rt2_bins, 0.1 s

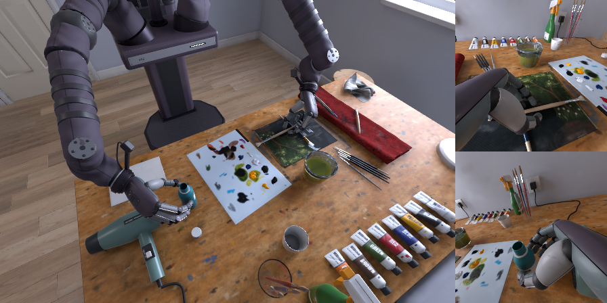R 828 -209 71, 5 78 -63, 100 -7 0, 45, tips 15 12 140, 21 71 141, 4 74 140, -12 72 136, -27 75 121. L 729 247 21, 0 -62 -79, -100 0 0, 6, tips 15 -26 139, 15 -58 141, 7 -35 80, -9 -33 70, -22 -32 63. Camera 1102 -213 600, -53 27 -80, 47 88 -1

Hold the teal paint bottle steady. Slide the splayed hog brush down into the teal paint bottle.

0 128 128 128 128 128 128 167 128 126 128 128 128 128 128 126 128 128 128 128 128 128 128 128 128 128 128 128 128 255 128 126 128 128 130 128 128 128 128 128 128 128 128 128 128
